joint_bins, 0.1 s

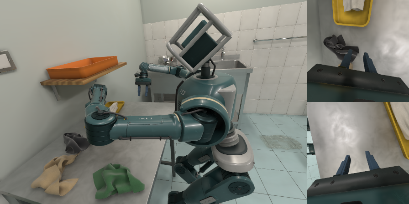R joints 85 66 -70 99 111 -91 -54, 449 -275 936, 2 43 -90, 100 0 2, 46. L joints 102 29 -93 87 81 -81 -31, 579 116 927, 38 0 -93, -93 0 -38, 34. Torso joints 271. Base. Camera 64 645 1330, 29 -86 -42, -96 -27 -10

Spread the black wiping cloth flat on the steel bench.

128 128 128 128 128 128 128 106 128 128 128 128 128 128 128 79 128 128 128 128
